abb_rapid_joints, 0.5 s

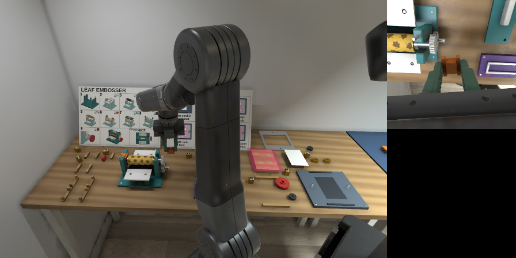R joints 6 20 96 0 64 29, 452 -108 164, 0 0 -100, -57 -82 0, 28. Torso joints 438. Base. Camera -102 252 693, 63 -54 -56, -65 -76 0
MoveAbsJ [6.1,19.8,96.1,-0.1,64.3,28.7], vmax, fine, tool0;
g_MoveTo 28.1;
Set_torso [437.9];
Set_base [0.0,0.0,0.0];

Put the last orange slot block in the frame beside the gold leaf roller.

MoveAbsJ [0.8,26.5,90.3,-0.1,63.2,41.5], vmax, fine, tool0;
g_MoveTo 18.1;
